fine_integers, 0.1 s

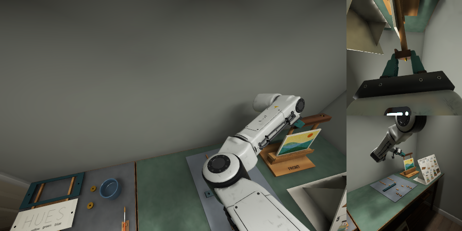R 898 -348 276, 4 -85 -52, 94 21 -27, 36. Base. Camera 522 195 721, 68 0 -73, 1 -100 0
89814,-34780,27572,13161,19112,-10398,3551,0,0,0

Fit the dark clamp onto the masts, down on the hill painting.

89732,-34895,27140,13336,19269,-10233,0,-5,9,1
